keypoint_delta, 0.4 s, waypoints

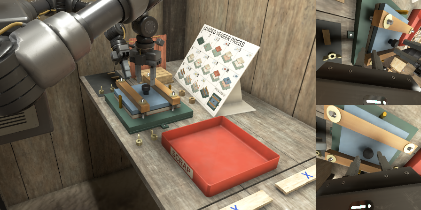R -45 395 929, 0 100 0, 88 0 -47, 50. L -129 423 1048, 28 79 -55, 36 -62 -70, 19. Base. Camera 488, 0 47 88, 100 0 0

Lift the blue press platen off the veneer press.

R500541500501501501501501501 L500500500499500500500500500 B500500500
